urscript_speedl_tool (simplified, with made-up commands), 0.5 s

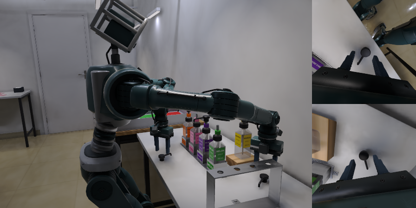R 423 463 853, -1 100 0, 75 1 -66, 53. L 15 465 1075, 1 100 1, -81 1 58, 53. Base. Camera 524, -1 21 98, 100 4 0

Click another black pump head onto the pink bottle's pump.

right: speedl(in_tool([0.003, -0.001, 0.068, 0.00, 0.00, -0.02]), a=5)
right: rq_move(133)
left: speedl(in_tool([0.001, 0.013, 0.067, 0.00, 0.00, 0.02]), a=5)
left: rq_move(133)
set_base([0.000, 0.000, 0.000])
